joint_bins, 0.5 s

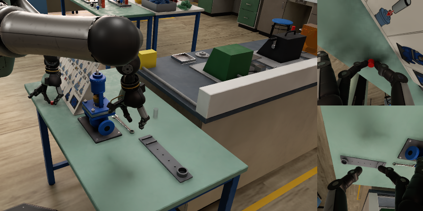R joints 111 64 -123 127 -66 -9 45, 445 -297 202, 17 4 -98, -26 97 0, 38, tips 0 -28 145, 23 103 129, 0 27 146, -23 103 129. L joints 73 62 -116 116 -57 -14 -87, 316 291 19, -14 -10 -98, 70 -71 -3, 12, tips 0 18 145, 23 -99 132, 0 -11 146, -23 -102 130. Torso joints 790. Base. Camera -9 -1039 778, 51 70 -50, 83 -56 7

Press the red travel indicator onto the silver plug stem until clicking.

128 128 128 128 128 128 128 76 128 128 128 128 128 128 128 128 128 128 128 128 134 132 131 136 120 130 133 0 128 129 128 128 133 132 128 126 130 128 133 132 128 128 128 128
